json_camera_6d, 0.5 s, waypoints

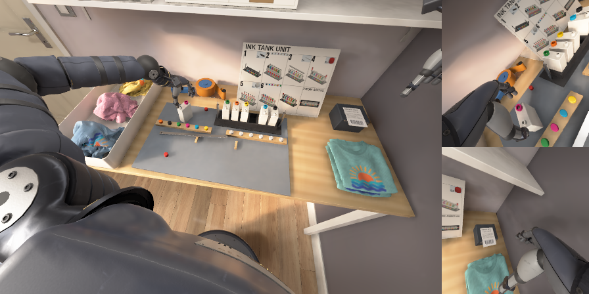R 527 -169 447, 0 56 83, 81 -49 32, 96, tips 15 -12 123, 21 106 124, 4 106 125, -13 107 122, -28 104 102. L -163 -210 733, 1 56 83, -54 70 -47, 74, tips 15 -2 124, 24 -91 125, 6 -91 125, -10 -40 66, -22 -39 60. Base. Head 27 56. Camera 619, 0 -56 -83
{"right": {"position": [0.527, -0.169, 0.447], "rotation": [-0.583, -0.674, 0.453, 0.813, -0.485, 0.323], "gripper": 0.096, "thumb": [0.015, -0.012, 0.123], "index": [0.021, 0.106, 0.124], "middle": [0.004, 0.106, 0.125], "ring": [-0.013, 0.107, 0.122], "little": [-0.028, 0.104, 0.102]}, "left": {"position": [-0.163, -0.210, 0.733], "rotation": [0.839, 0.449, -0.308, -0.545, 0.698, -0.465], "gripper": 0.074, "thumb": [0.015, -0.002, 0.124], "index": [0.024, -0.091, 0.125], "middle": [0.006, -0.091, 0.125], "ring": [-0.010, -0.040, 0.066], "little": [-0.022, -0.039, 0.060]}, "base": [0.000, 0.000, 0.000], "head": [0.473, 0.978]}

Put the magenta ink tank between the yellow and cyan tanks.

{"right": {"position": [0.528, -0.169, 0.448], "rotation": [-0.583, -0.674, 0.453, 0.813, -0.485, 0.323], "gripper": 0.096, "thumb": [0.015, -0.012, 0.123], "index": [0.021, 0.106, 0.124], "middle": [0.004, 0.106, 0.125], "ring": [-0.013, 0.107, 0.122], "little": [-0.028, 0.104, 0.102]}, "left": {"position": [-0.172, -0.206, 0.740], "rotation": [0.829, 0.465, -0.310, -0.559, 0.687, -0.464], "gripper": 0.075, "thumb": [0.015, -0.002, 0.124], "index": [0.024, -0.092, 0.125], "middle": [0.006, -0.092, 0.125], "ring": [-0.010, -0.040, 0.066], "little": [-0.021, -0.039, 0.060]}, "base": [0.000, 0.000, 0.000], "head": [0.473, 0.978]}
